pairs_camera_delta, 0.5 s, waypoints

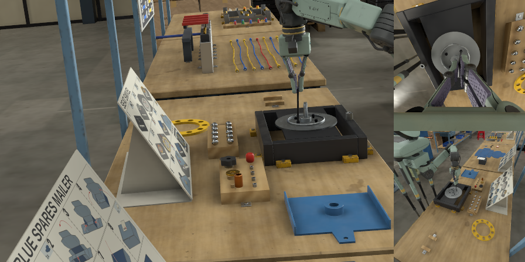R 288 -129 1805, 12 94 31, -97 4 24, 4. Base. Camera 614, -9 -95 -29

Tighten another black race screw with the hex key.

position x=+1 y=+4 z=+2 rotation rx=+0.0 ry=+0.1 rz=+0.1 grip=-4
